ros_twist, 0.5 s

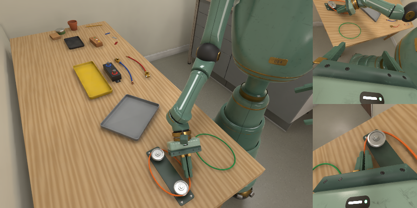R 522 -210 22, 63 40 -67, 54 -84 0, 3. L 283 91 245, 1 -81 -59, -93 -22 29, 110. Camera 880 -214 676, -69 -23 -68, -33 94 2

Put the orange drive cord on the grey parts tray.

right_twist: {linear: {x: 0.048, y: 0.020, z: 0.059}, angular: {x: 0.02, y: -0.01, z: 0.00}}
right_gripper: {position: 0.000}
left_twist: {linear: {x: 0.000, y: 0.000, z: 0.000}, angular: {x: 0.00, y: 0.00, z: 0.00}}
left_gripper: {position: 0.110}
